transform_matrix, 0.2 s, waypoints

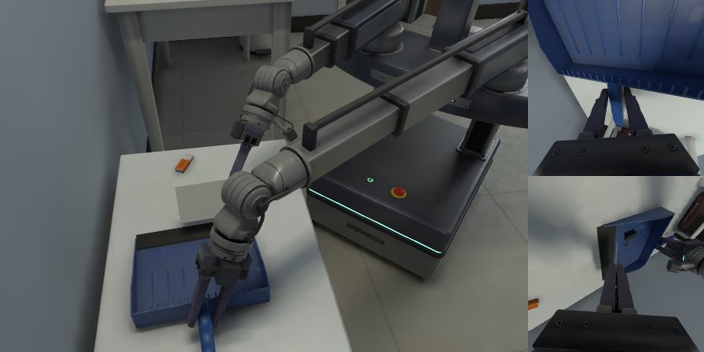R 737 -174 586, 75 8 -66, 51 58 64, 1. L 977 -38 539, 52 -2 -86, -66 62 -41, 28. Camera 1205 257 1215, -59 -43 -69, -59 81 0
right matrix: -0.431 0.509 0.745 0.737 0.814 0.575 0.078 -0.174 -0.389 0.641 -0.662 0.586; gripper: 0.001
left matrix: -0.543 -0.663 0.516 0.977 -0.781 0.624 -0.020 -0.038 -0.309 -0.413 -0.856 0.539; gripper: 0.028

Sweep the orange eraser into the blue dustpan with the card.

right matrix: -0.429 0.507 0.748 0.711 0.814 0.575 0.077 -0.225 -0.391 0.642 -0.659 0.586; gripper: 0.000
left matrix: -0.541 -0.660 0.521 0.977 -0.783 0.622 -0.025 -0.038 -0.307 -0.421 -0.853 0.540; gripper: 0.023
